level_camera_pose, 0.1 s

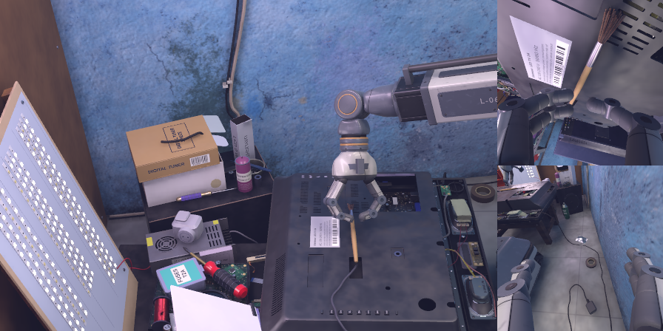R 774 990 1638, -85 52 -5, -1 7 100, 126, tips 0 -75 146, 12 74 147, -12 74 147. L 140 1005 1170, -5 82 -57, 97 17 17, 15, tips 0 17 130, 12 -16 131, -12 -16 131. Camera 1126, -5 58 81, 100 8 0
R694747659415552495499507600126t500500500i500500500m500500500 L535751543495582443597517517015t500500500i500500500m500500500

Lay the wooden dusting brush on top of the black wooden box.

L535752542494582443597519517015t500500501
